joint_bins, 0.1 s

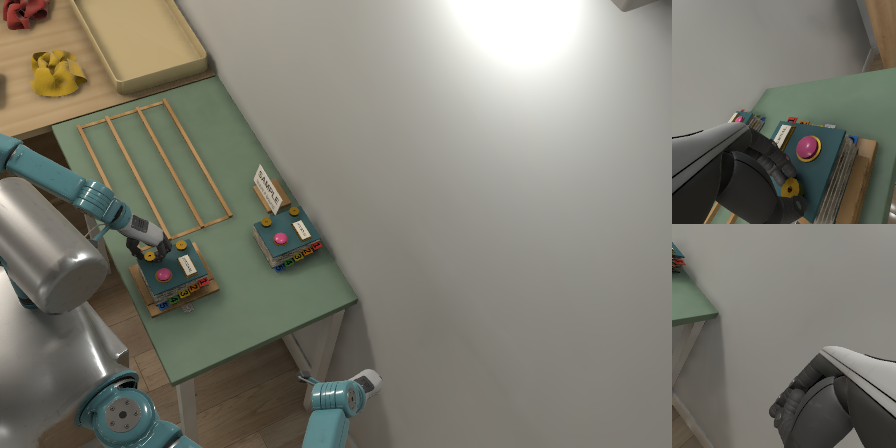R joints 100 83 -111 114 -127 47 -128, 469 -414 173, 1 0 -100, 100 -9 1, 0, tips 21 44 80, 18 48 125, 6 43 74. L joints 62 64 -87 127 43 -44 31, 386 185 91, -1 0 -100, -72 69 1, 22, tips 16 -28 124, 23 -65 125, 7 -65 125. Torso joints 332. Base. Camera -103 -664 1665, 47 33 -82, 70 -70 12

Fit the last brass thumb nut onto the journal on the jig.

128 128 128 128 128 128 128 0 128 128 128 128 128 128 128 128 128 116 118 136 135 103 92 172 52 128 128 128 128 128 128 128 128 128 128 128 128 128
